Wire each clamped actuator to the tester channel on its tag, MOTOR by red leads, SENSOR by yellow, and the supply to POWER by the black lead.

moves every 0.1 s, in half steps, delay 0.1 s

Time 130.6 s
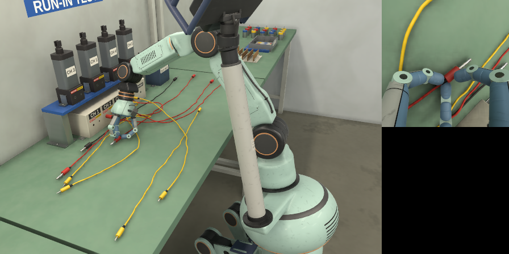C528 R427652517481591462402479497014t500489632i520512630m492506633e513558513

R500478500
R500466500
R500458500i501500501m502498499
R500458500i501500501
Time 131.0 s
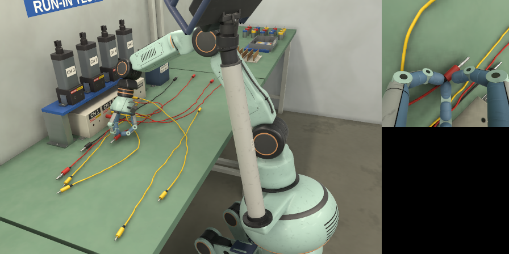C528 R427647517482591462402479497010t500489632i517510630m493505632e515557512

R500472500
hold
hold
hold
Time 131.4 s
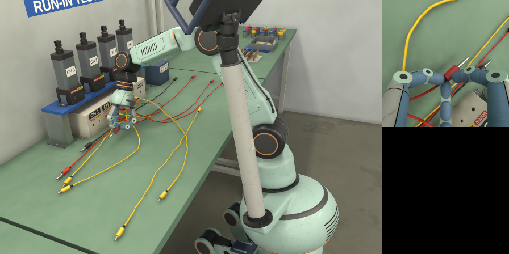C528 R427642517482591462402479497011t500489632i518510631m493505632e516556512

hold
R502486499501508496500t500504498i497499498m504496496
R502474499504520493500t500506497i495497497m507495494
R505474497510534486500i494497497
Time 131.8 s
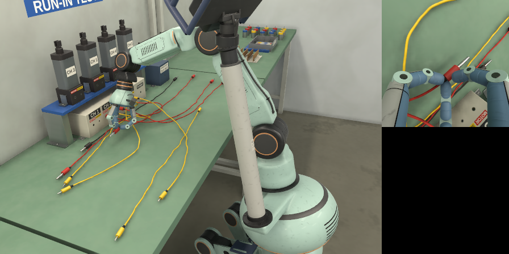C528 R427640517482591464402481501010t500490632i517510630m493505632e517555511

R504484499514548481500t500506497i495497498m508494494
R505490497514554481500t500508496i495497498m510492492
R505492497515556484500t500509494i494496497m512491490
R504496499516558488500t500511493i493496497m514489488
